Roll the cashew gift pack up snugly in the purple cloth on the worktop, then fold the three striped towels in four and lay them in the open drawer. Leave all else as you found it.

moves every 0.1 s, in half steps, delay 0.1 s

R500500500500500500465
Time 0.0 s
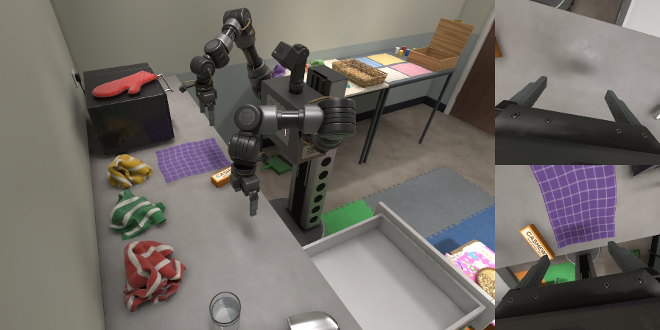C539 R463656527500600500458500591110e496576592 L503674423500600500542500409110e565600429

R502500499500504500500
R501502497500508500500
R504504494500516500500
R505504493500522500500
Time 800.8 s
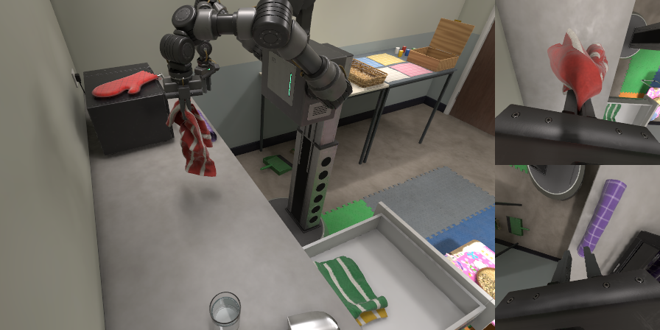C539 R455660603500600500449500414024e454571662 L456620465500600500596500527004e522548464

hold
hold
hold
hold
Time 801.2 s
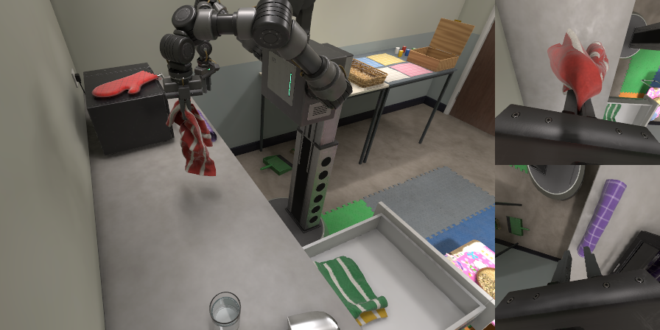C539 R455660603500600500449500414024e454571662 L456620465500600500596500527004e522548464

hold
hold
hold
hold
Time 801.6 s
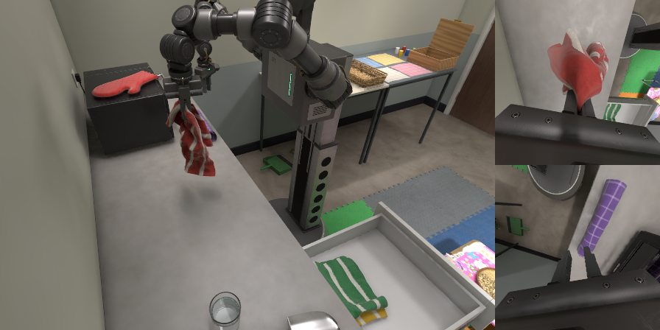C539 R455660603500600500449500414024e454571662 L456620465500600500596500527004e522548464

hold
hold
R501500493497504499526 L501498502500498500500
R503498483496506496500 L499496503500494500500
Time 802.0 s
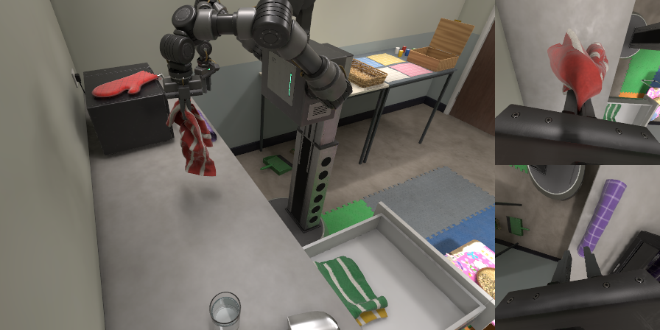C539 R455660603500600500449500414024e454571662 L456620465500600500596500527004e522548464

R505498473492510493500 L497496504500488500500
R505498464488516490500 L496494504500486500500
R505498455485520487500 L496494506500482500500
R506498448483522484500 L495492509500478500500
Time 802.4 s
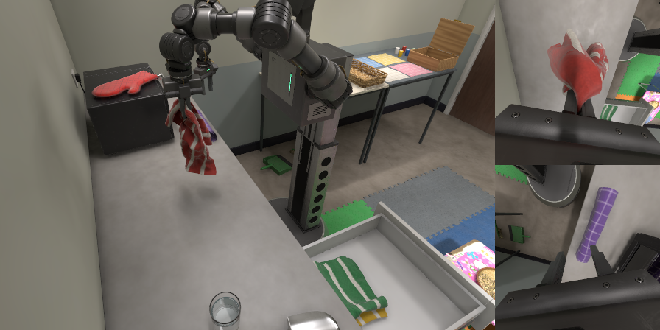C539 R456659598504600495443498418050e453573661 L456619465500600500594500534004e521548465

R507498441480524483500 L495492509500476500500
R507496441480526483500 L495490509500476500500e497494517
R507496441481526485500 L495492509500476500500e499492516
R507494441481526485500 L495490509500474500500
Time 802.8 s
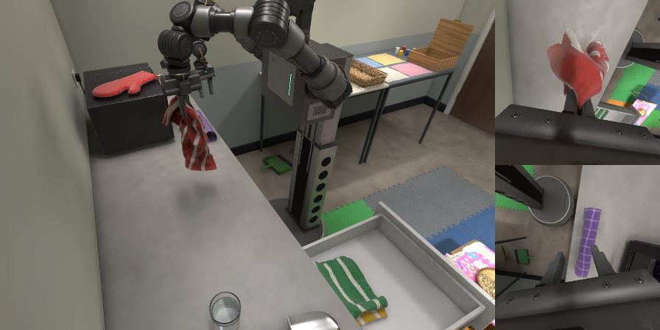C539 R457659587513597481430496428050e451576661 L455617467500600500588500548004e520548467

R507496441481524485500 L496490506500474500500
R507494441480524483500e493518499 L495490507500474500500
R507496441480524483500 L495492507500476500500e497496517
R505496442481524485500 L495492509500476500500e500494518
